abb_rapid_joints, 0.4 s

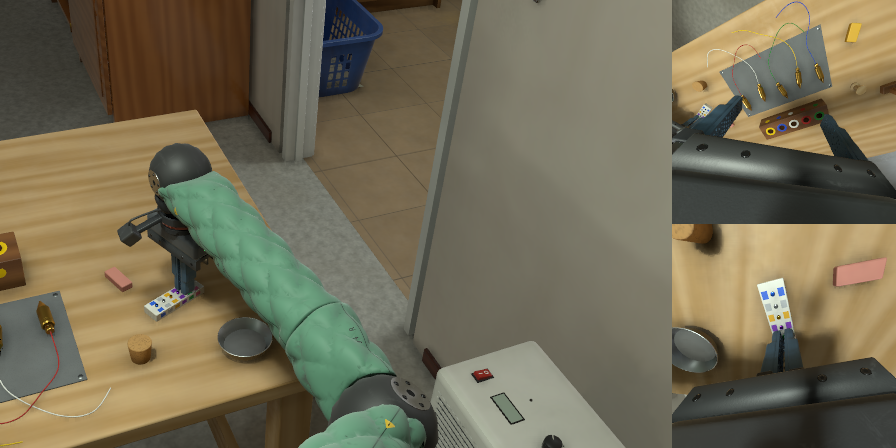R joints 62 17 -65 70 -121 94 -102, 921 -23 827, 0 0 -100, 53 85 0, 4. L joints 87 58 -82 118 91 -96 60, 680 274 1080, 0 0 -100, 0 100 0, 110. Torso joints 707. Camera -52 -356 1760, 78 9 -62, 17 -98 8
T_ROB_R: MoveAbsJ [62.0,16.6,-65.2,70.2,-120.9,94.3,-101.8], vmax, fine, tool0;
T_ROB_R: g_MoveTo 4.3;
T_ROB_L: MoveAbsJ [86.8,58.1,-81.6,118.2,90.7,-95.7,60.0], vmax, fine, tool0;
T_ROB_L: g_MoveTo 110.0;
Set_torso [706.8];

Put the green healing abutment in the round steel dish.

T_ROB_R: MoveAbsJ [62.1,16.7,-65.2,70.4,-120.8,94.4,-101.9], vmax, fine, tool0;
T_ROB_R: g_MoveTo 6.4;
